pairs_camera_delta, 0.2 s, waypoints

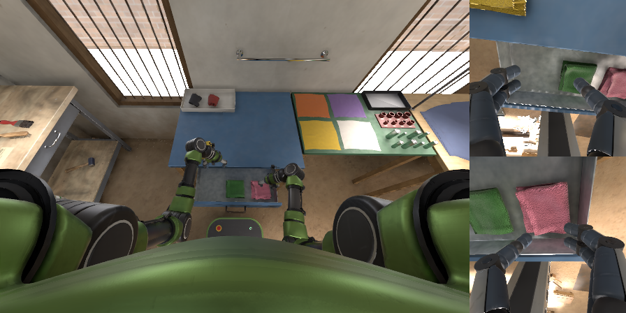R 194 174 941, -9 45 89, 100 5 8, 46, tips 0 -32 146, 12 31 146, -12 31 146. L -114 55 931, -2 45 89, 100 1 2, 77, tips 0 48 146, 12 -47 146, -12 -47 146. Base. Head 0 63. Camera 1705, 0 -45 -89

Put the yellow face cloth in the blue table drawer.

R: position x=+0 y=+0 z=+0 grip=-1 thumb thumb_x=+0 thumb_y=+0 thumb_z=+0 index index_x=+0 index_y=+0 index_z=+0 middle middle_x=+0 middle_y=+0 middle_z=+0 | L: position x=-32 y=-32 z=+13 rotation rx=+0.0 ry=-0.3 rz=+0.0 grip=+1 thumb thumb_x=+0 thumb_y=+0 thumb_z=+0 index index_x=+0 index_y=+1 index_z=+0 middle middle_x=+0 middle_y=+0 middle_z=+0 | base forward=+0 left=+0 turn_left=+0.0 | head pan=+0.1 tilt=+0.0
